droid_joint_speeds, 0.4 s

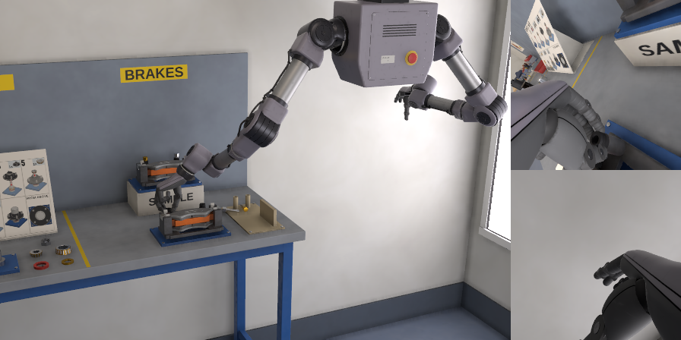R joints -28 35 127 -15 -45 53, 418 -398 1177, 42 -11 -90, 87 -22 43, 96, tips 15 -12 123, 26 105 124, 5 106 125, -16 106 122, -40 102 103. L joints -20 38 73 -4 -47 75, 269 659 933, -13 8 -99, -49 -87 -1, 12, tips 12 -31 124, 21 -58 124, 5 -58 124, -12 -43 57, -28 -40 52. Torso joints 714. Base. Camera -1844 1241 1783, 87 -38 -31, -39 -92 1

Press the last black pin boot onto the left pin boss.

[0.00, 0.00, 0.01, 0.00, 0.00, 0.00, 0.00, 0.000, 0.000, 0.000, 0.000, 0.000, 0.000, 0.000, 0.000, 0.000, 0.000, 0.000, 0.000, 0.000, 0.000, 0.000, -0.06, 0.05, 0.11, 0.05, -0.07, 0.02, 0.99, 0.000, 0.000, 0.000, 0.000, 0.000, 0.000, 0.000, -0.002, 0.002, 0.000, 0.000, 0.000, 0.000, 0.000, 0.000, -0.001, 0.000, 0.000, 0.000]
